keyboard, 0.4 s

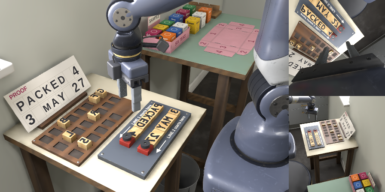R -43 425 599, 0 100 1, 51 0 -86, 60. Base. Camera 607, -1 57 82, 100 1 0

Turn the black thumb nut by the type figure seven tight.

esc
